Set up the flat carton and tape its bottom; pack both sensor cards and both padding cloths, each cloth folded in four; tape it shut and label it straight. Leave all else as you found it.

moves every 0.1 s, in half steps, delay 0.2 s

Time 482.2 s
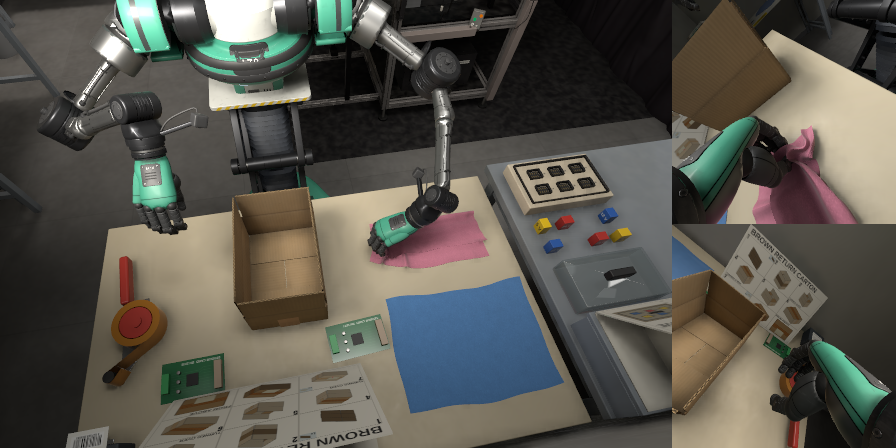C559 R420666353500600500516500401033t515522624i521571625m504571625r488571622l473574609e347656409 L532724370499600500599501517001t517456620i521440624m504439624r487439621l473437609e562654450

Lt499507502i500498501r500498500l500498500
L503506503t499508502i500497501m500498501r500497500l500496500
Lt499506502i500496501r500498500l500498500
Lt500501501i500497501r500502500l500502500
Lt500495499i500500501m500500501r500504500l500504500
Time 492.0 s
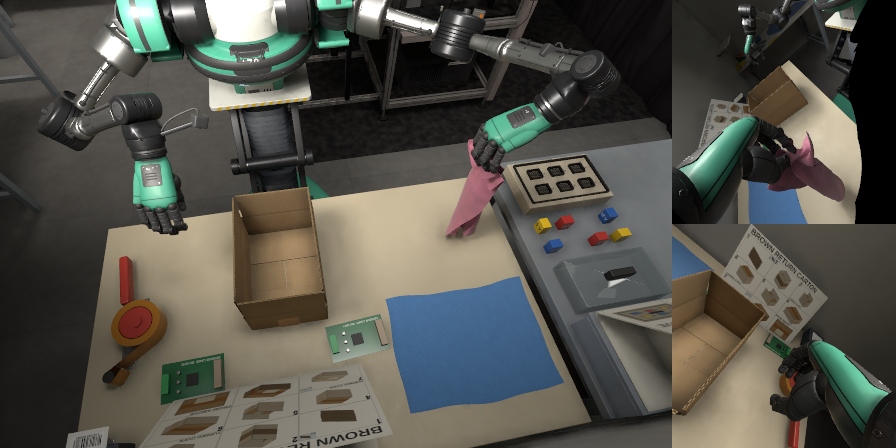C559 R420666353500600500516500401033t515522624i521571625m504571625r488571622l473574609e347656409 L576647377500600500599500517000t517452621i529444625m504445625r487449622l472447609e567627447

hold
hold
hold
hold
hold
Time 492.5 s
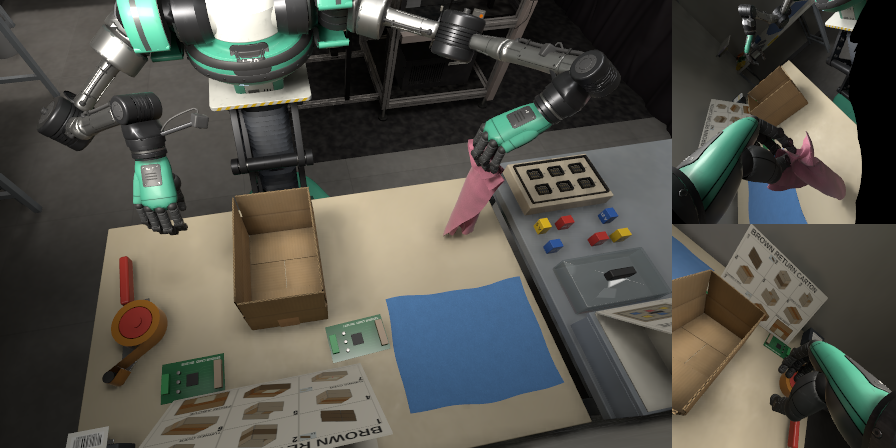C559 R420666353500600500516500401033t515522624i521571625m504571625r488571622l473574609e347656409 L576647377500600500599500517000t517452621i529444625m504445625r487449622l472447609e567627447

hold
hold
hold
hold
hold
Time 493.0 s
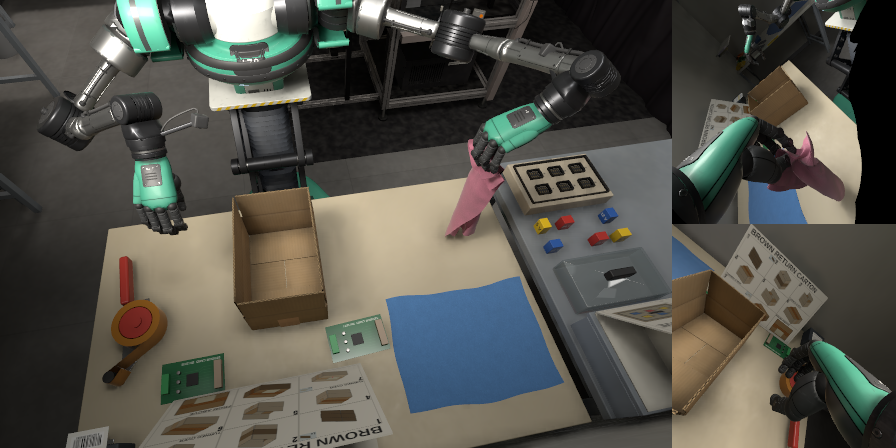C559 R420666353500600500516500401033t515522624i521571625m504571625r488571622l473574609e347656409 L576647377500600500599500517000t517452621i529444625m504445625r487449622l472447609e567627447

hold
hold
hold
hold
hold
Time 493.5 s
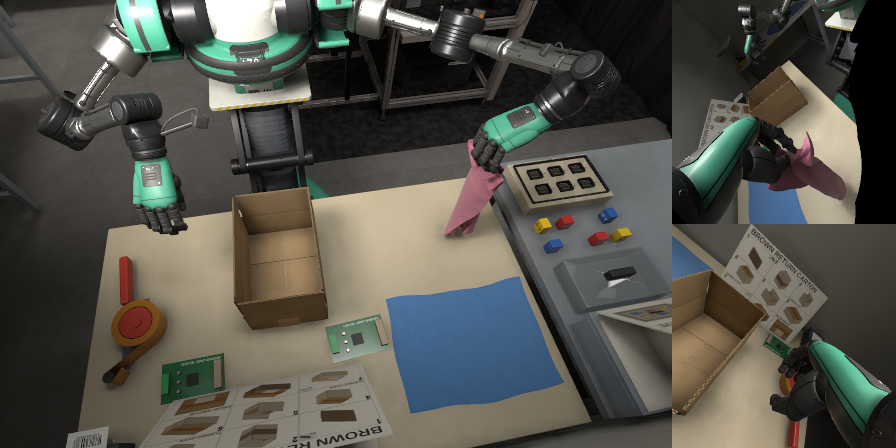C559 R420666353500600500516500401033t515522624i521571625m504571625r488571622l473574609e347656409 L576647377500600500599500517000t517452621i529444625m504445625r487449622l472447609e567627447

hold
hold
hold
hold
hold
hold
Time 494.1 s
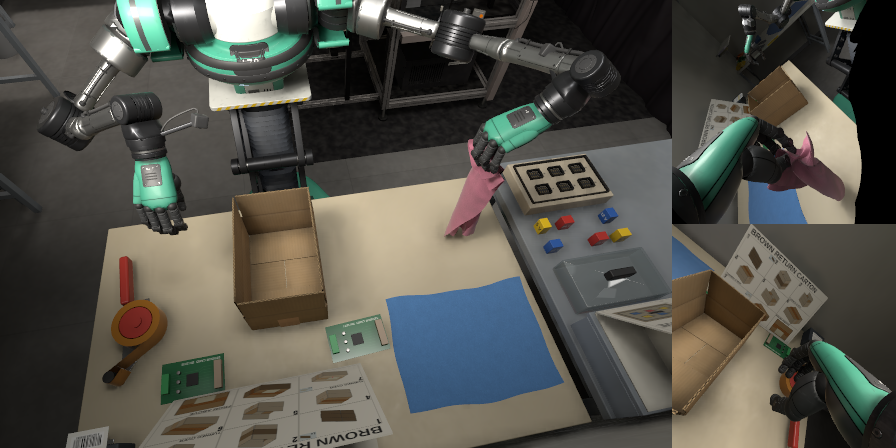C559 R420666353500600500516500401033t515522624i521571625m504571625r488571622l473574609e347656409 L576647377500600500599500517000t517452621i529444625m504445625r487449622l472447609e567627447

hold
hold
L493506499
L484512497
L477518496
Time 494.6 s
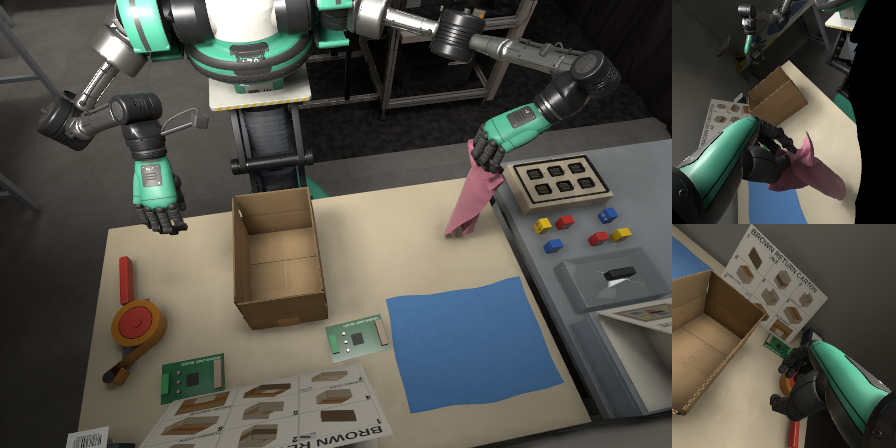C559 R420666353500600500516500401033t515522624i521571625m504571625r488571622l473574609e347656409 L576647377500600500599500517000t517452621i529444625m504445625r487449622l472447609e567627447

L471522496e507508517
L470528495e507508517
L470528495
L468528494
L470526495499500502500
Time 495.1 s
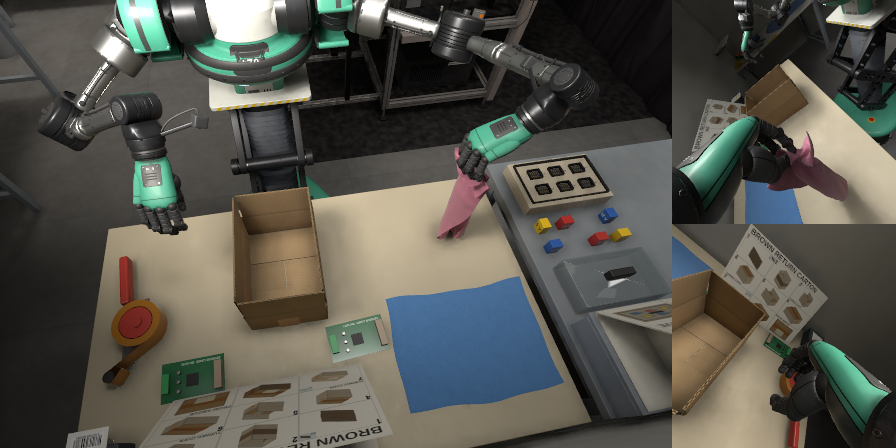C559 R420666353500600500516500401033t515522624i521571625m504571625r488571622l473574609e347657409 L569653376501600500599499517000t517452621i529444625m504445625r487449622l472447609e568629450

L470528495
L470528495
L470530495
L471530496
L471530496
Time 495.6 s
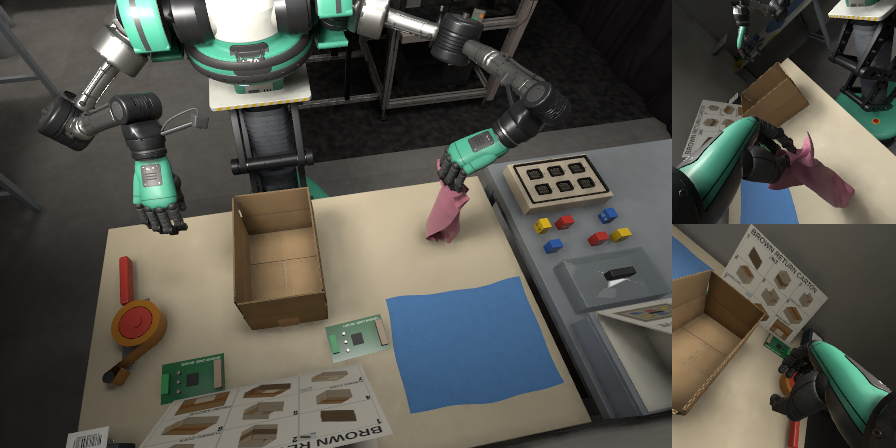C559 R420666353500600500516500401033t515522624i521571625m504571625r488571622l473574609e347657409 L561660375500600500599500517000t517452621i529444625m504445625r487449622l472447609e569633453

L470528495
L470528495
L471528496
L473530495
L471530494
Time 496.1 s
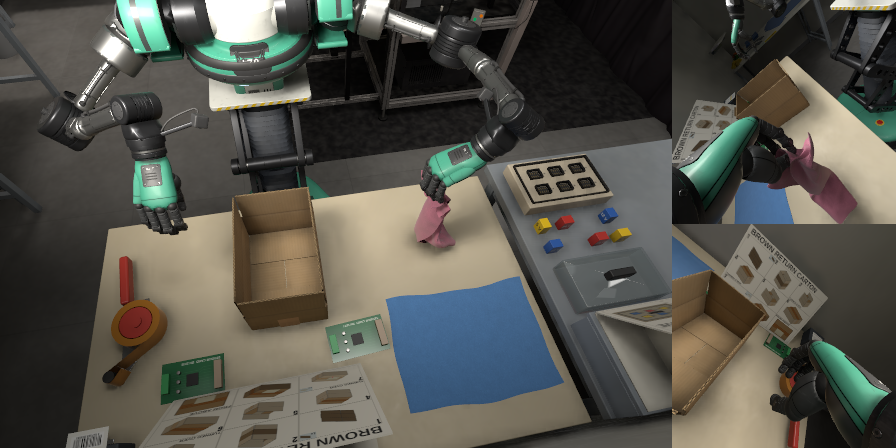C559 R420666353500600500516500401033t515522624i521571625m504571625r488571622l473574609e347657409 L554668374500600500599500517000t517452621i529444625m504445625r487449622l472447609e569635454

L470530495
L471528496
L471530496
L470530495
L470530495
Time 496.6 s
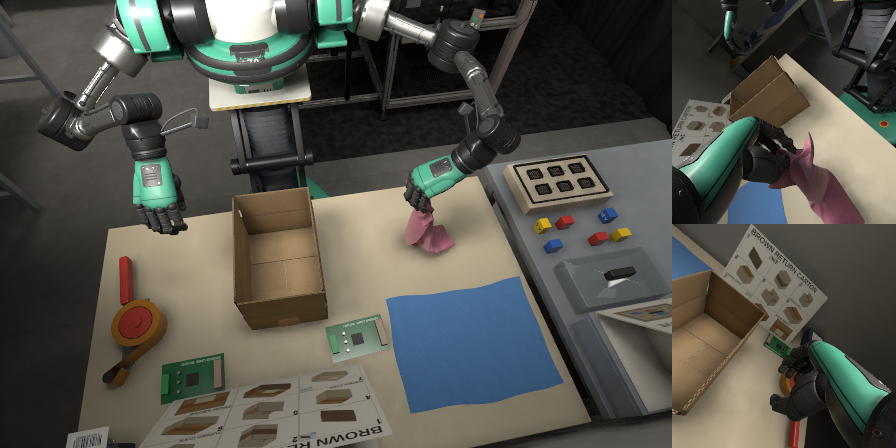C559 R420666353500600500516500401033t515522624i521571625m504571625r488571622l473574609e347657409 L546676372500600500599500517000t517452621i529444625m504445625r487449622l472447609e569638454

L470530495
L473530495e498504496
L473530495
L473528495
L471530496
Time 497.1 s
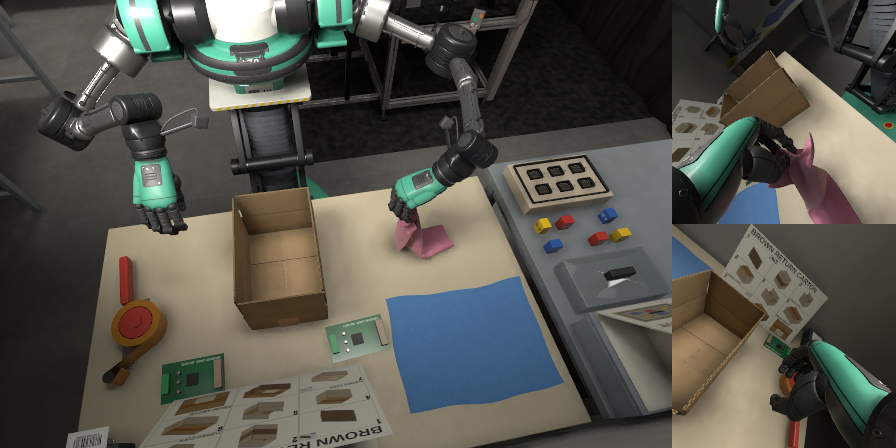C559 R420666353500600500516500401033t515522624i521571625m504571625r488571622l473574609e347657409 L539684371500600500599500517000t517452621i529444625m504445625r487449622l472447609e568641454

L471530496
L471530496
L474526496
L477524496
L484518497
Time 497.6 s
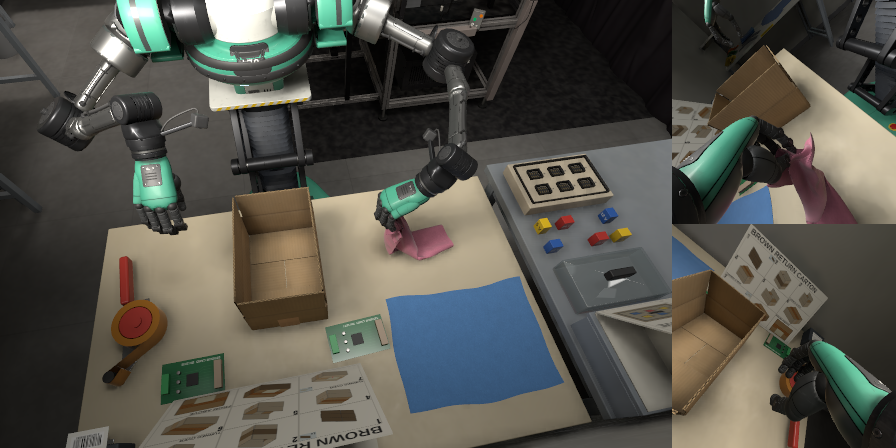C559 R420666353500600500516500401033t515522624i521571625m504571625r488571622l473574609e347657409 L531692370500600500599500517000t517452621i529444625m504445625r487449622l472447609e567643452

L489512498
hold
L497502500
hold
hold
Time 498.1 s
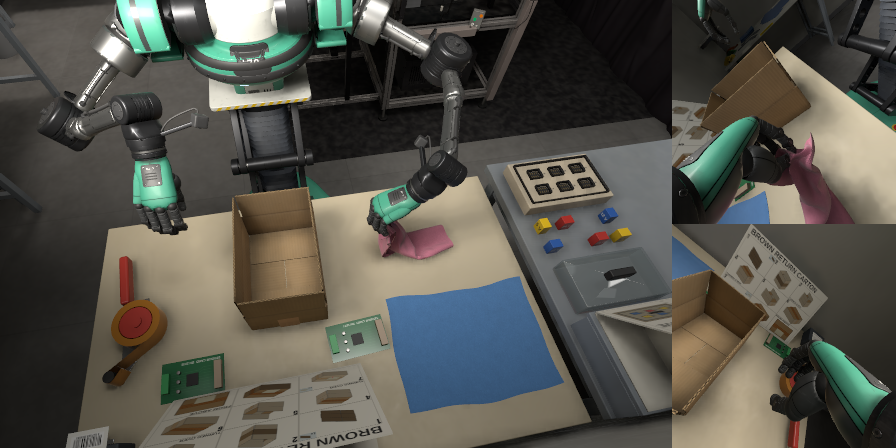C559 R420666353500600500516500401033t515522624i521571625m504571625r488571622l473574609e347657409 L528696369500600500599500517000t517452621i529444625m504445625r487449622l472447609e566645451

L507490504
L516478506
L526466510
L532460509
L536458510
L533458510
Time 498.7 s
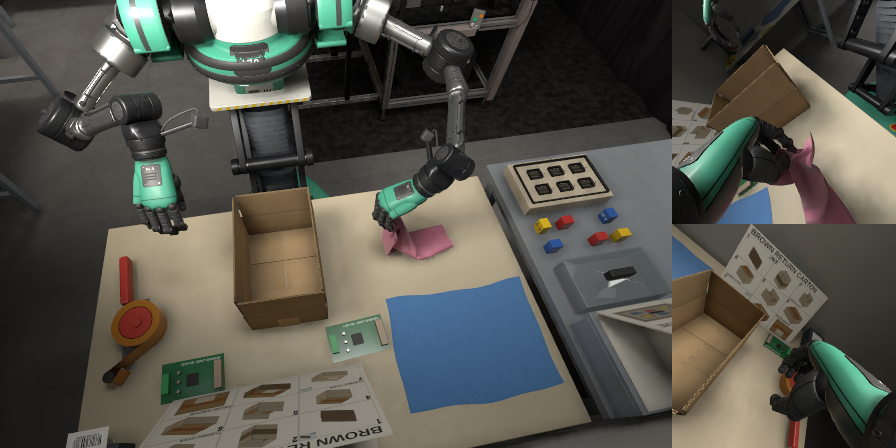C559 R420666353500600500516500401033t515522624i521571625m504571625r488571622l473574609e347657409 L532691370500600500599500517000t517452621i529444625m504445625r487449622l472447609e567644453

L535458512
L535458512
L536456510
L535456509
L533458510
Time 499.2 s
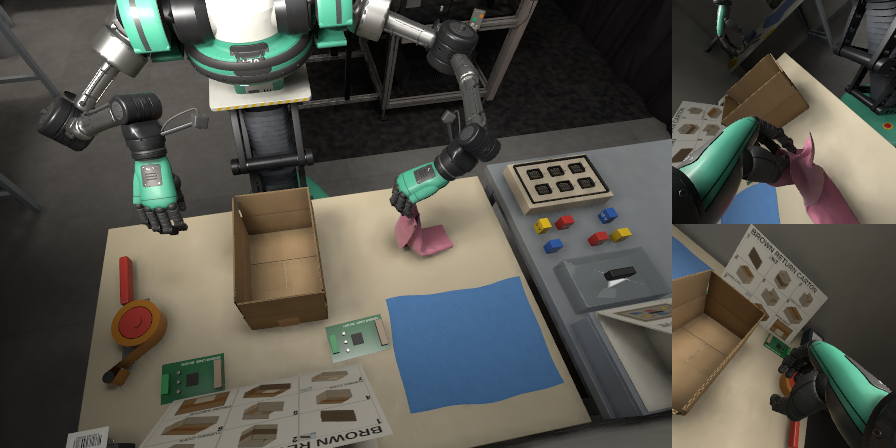C559 R420666353500600500516500401033t515522624i521571625m504571625r488571622l473574609e347657409 L541680373500600500599500517000t517452621i529444625m504445625r487449622l472447609e569640456

L533458510
L535458512
L535458512501500498500e503482503
L535458512e503480500
L533458510
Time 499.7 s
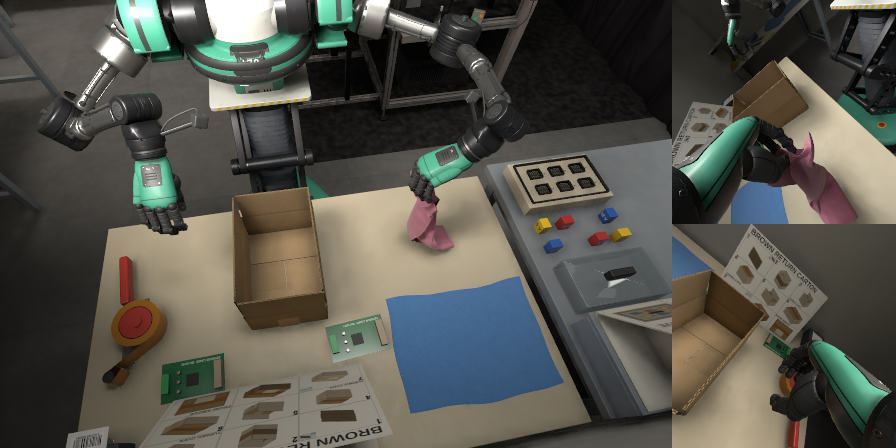C559 R420666353500600500516500401033t515522624i521571625m504571625r488571622l473574609e347657409 L550669376500600500599500517000t517452621i529444625m504445625r487449622l472447609e570636457

L531462511
L526466510
L519474506
L513482503
L507492501
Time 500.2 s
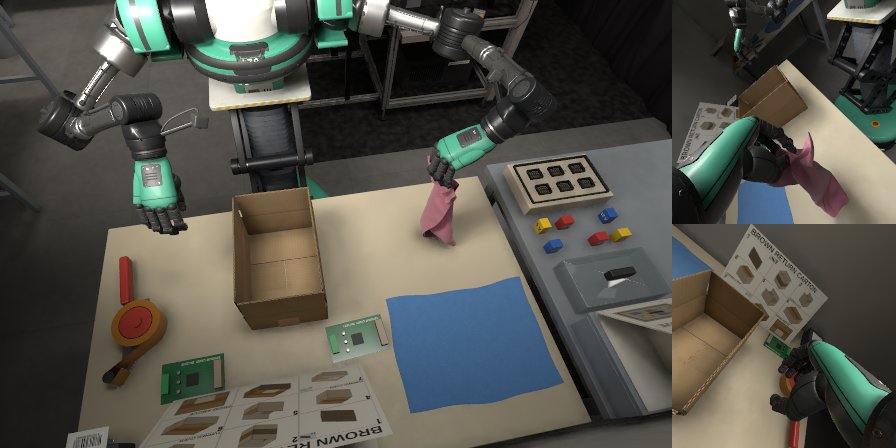C559 R420666353500600500516500401033t515522624i521571625m504571625r488571622l473574609e347656409 L558660378500600500599500517000t517452621i529444625m504445625r487449622l472447609e571633457

L503496500
hold
hold
hold
hold
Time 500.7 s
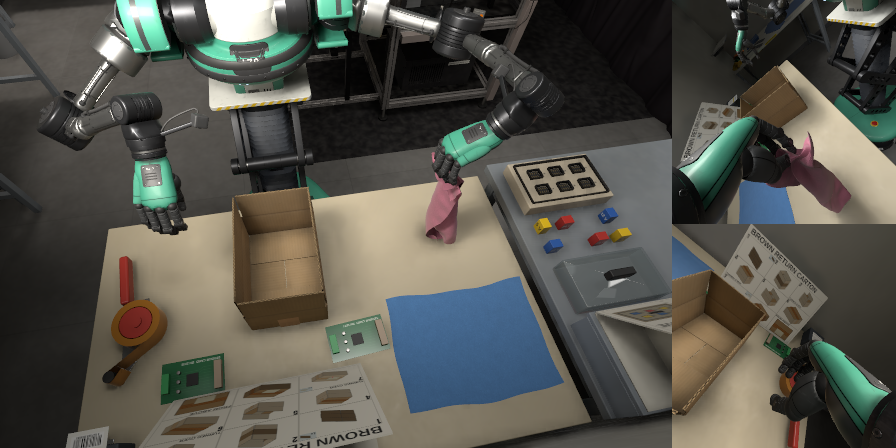C559 R420666353500600500516500401033t515522624i521571625m504571625r488571622l473574609e347656409 L560658378500600500599500517000t517452621i529444625m504445625r487449622l472447609e570632457

hold
L499500502
L497500500 B500501500
L496500499 B500502500
L496500499 B500503500
L494500498 B499504500
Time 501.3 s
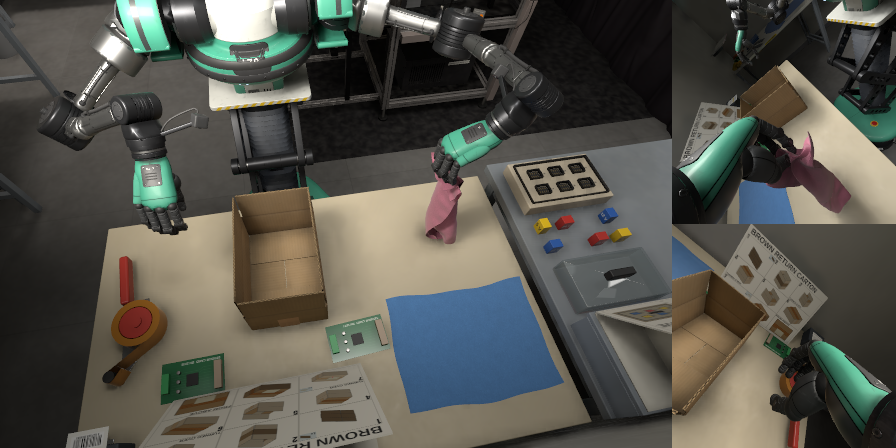C559 R420666353500600500516500401033t515522624i521571625m504571625r488571622l473574609e347656409 L559658379501600500599499517000t517452621i529444625m504445625r487449622l472447609e571632457

L491498498 B499505500
L490498499 B499505500
L489498498 B500505500
L488500495 B499506500
L485500495 B499507500
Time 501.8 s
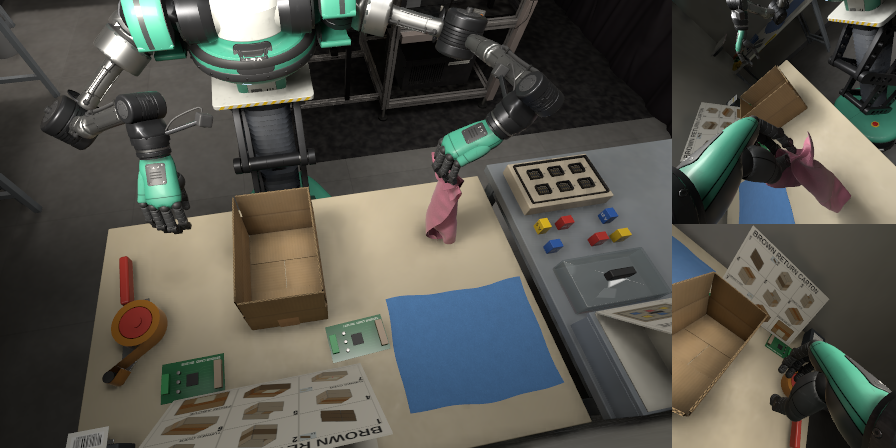C559 R423666354500600500516500401033t515522624i521571625m504571625r488571622l473574609e349656409 L560658379501600500599499517000t517452621i529444625m504445625r487449622l472447609e573632457

L485500495 B499508500
L484498497 B499509500
L483500496 B499509500
L483500496 B499509500
L480500493 B499510500
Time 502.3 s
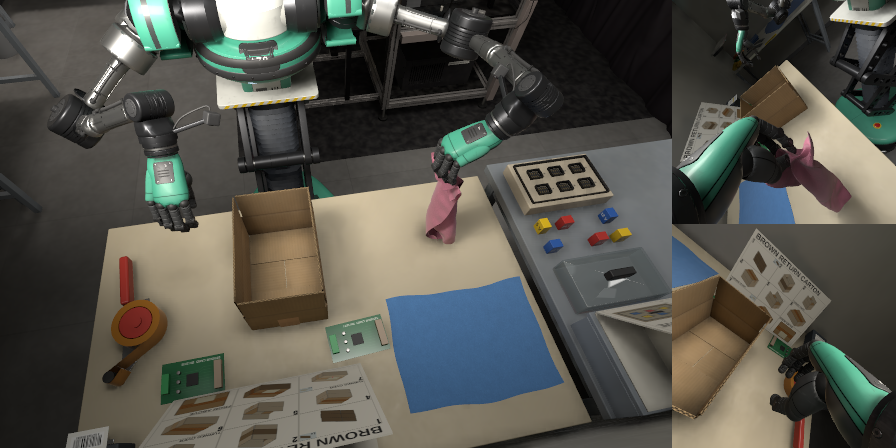C559 R426666355500600500516500401033t515522624i521571625m504571625r488571622l473574609e353656411 L559658379501600500599499517000t517452621i529444625m504445625r487449622l472447609e576633457

L478498492 B499511500
L478500494 B499512500
L478500494 B498513500
L477500493 B498513500
L474498493 B499513500
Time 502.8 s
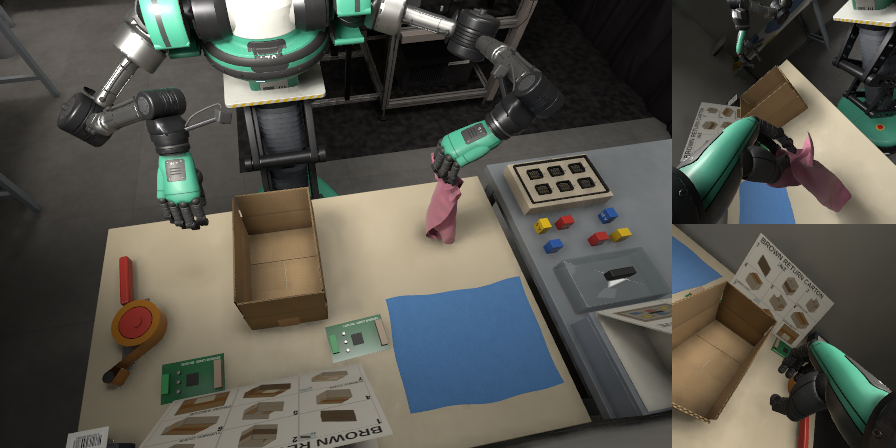C559 R431666356500600500516500401033t515522624i521571625m504571625r488571622l473574609e358656412 L559658378501600500599499517000t517452621i529444625m504445625r487449622l472447609e581633458

L473498492 B499513500
L471500491 B498514500
L471500491 B498515500
L471498494 B498516500
L473498492e498496490 B498516500
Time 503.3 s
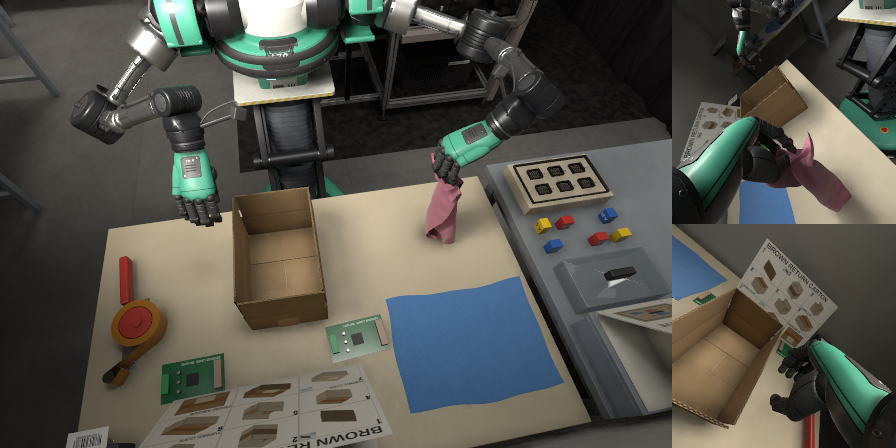C559 R438666358500600500516500401033t515522624i521571625m504571625r488571622l473574609e365656414 L559658378501600500599499517000t517452621i529444625m504445625r487449622l472447609e586634458

L471500491 B498516500
L468500491 B498516500
L467498490 B498516500
L467498490 B498517500
L467498490 B498517500
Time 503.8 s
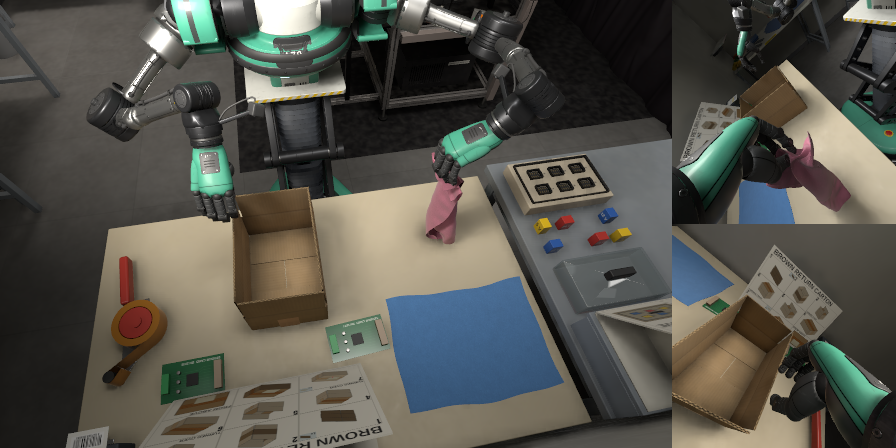C559 R446666361500600500516500401033t515522624i521571625m504571625r488571622l473574609e373657416 L560658379501600500599499517000t517452621i529444625m504445625r487449622l472447609e593634457

L467500490 B498518500
L467500490 B498518500
L467500490 B498518500
L465500491 B498517500
L464498490 B498518500
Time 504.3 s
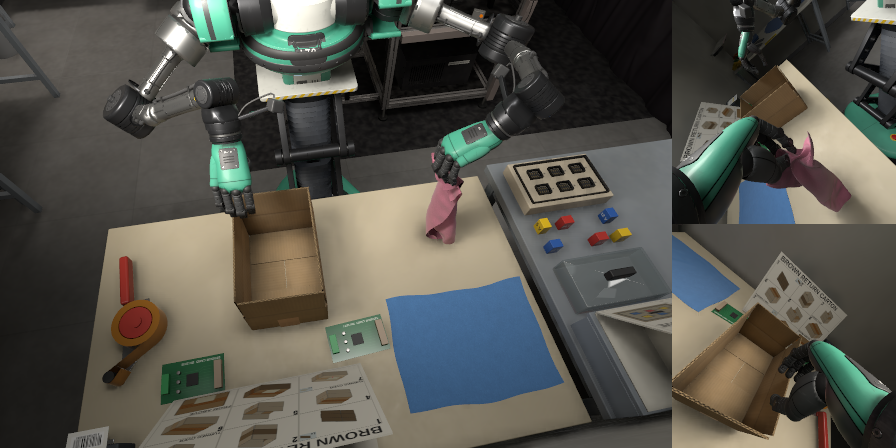C559 R455666363500600500516500401033t515522624i521571625m504571625r488571622l473574609e382657419 L559658378501600500599499517000t517452621i529444625m504445625r487449622l472447609e600636456

L464498490 B498518500
L467498490 B498519500
L467500490 B498518500
L465500488 B498518500
L464500490 B498518500
